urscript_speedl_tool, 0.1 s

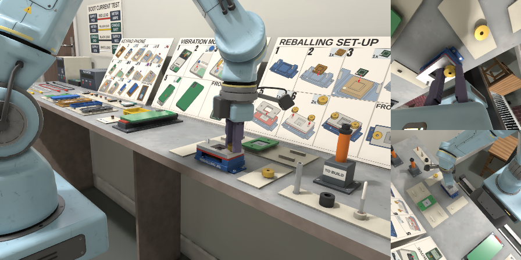R 81 184 546, 0 100 0, 30 0 -95, 20. Camera 237, 0 27 96, 100 -2 0

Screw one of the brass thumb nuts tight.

speedl(in_tool([-0.001, 0.008, 0.000, -0.03, 0.03, 0.03]), a=5)
rq_move(255)
